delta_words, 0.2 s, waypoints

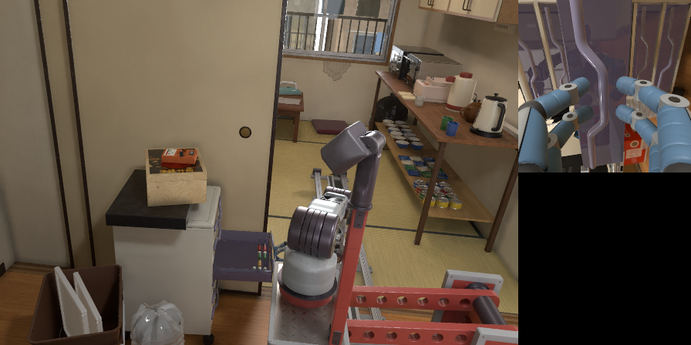R 154 1095 1554, -99 14 0, 14 99 0, 28, tips 18 -23 146, 18 21 146, -18 21 146, -18 -22 146. Base. Camera 1469, 3 41 91, 100 -7 0

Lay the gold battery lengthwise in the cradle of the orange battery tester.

R right 18 up 15 tipright 4 open 6t500498500i500503500m500504500r500497500 B500500500
